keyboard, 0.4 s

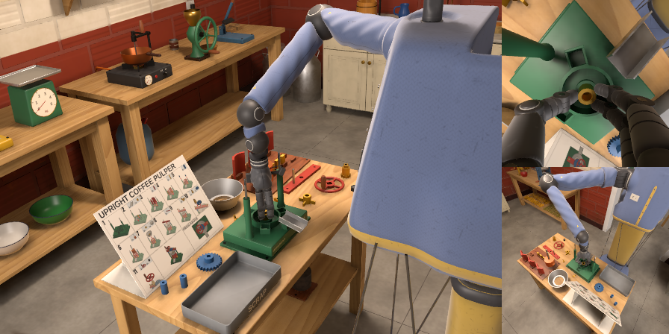R -16 978 1506, 4 100 -3, 14 -3 -99, 24, tips 0 -24 175, 15 24 177, -15 21 177. Base. Camera 1057, -3 47 88, 100 6 0

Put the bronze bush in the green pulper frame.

> r19 w6 i5 j2 x4 thumb 0 4 0 index 0 -4 1 middle 0 1 1
